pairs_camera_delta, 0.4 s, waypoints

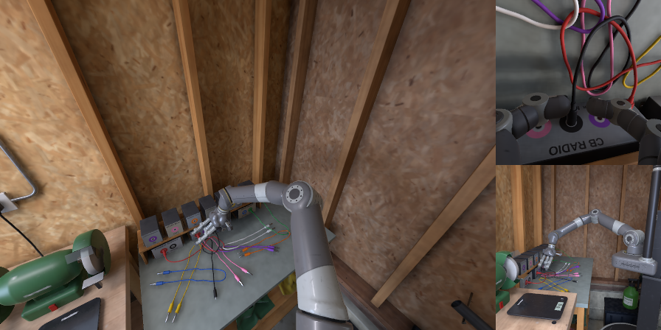R -185 382 939, -32 83 45, -76 6 -64, 17, tips 0 -21 158, 30 122 159, 0 19 160, -30 123 159. Base. Camera 847, 0 -87 -50

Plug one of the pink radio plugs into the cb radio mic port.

position x=+28 y=+6 z=-42 rotation rx=+0.1 ry=+19.7 rz=+9.2 grip=-1 thumb thumb_x=+0 thumb_y=+1 thumb_z=+0 index index_x=+0 index_y=+3 index_z=-3 middle middle_x=+0 middle_y=+0 middle_z=+0 ring ring_x=+0 ring_y=+2 ring_z=-2 | base forward=+0 left=+0 turn_left=+0.0
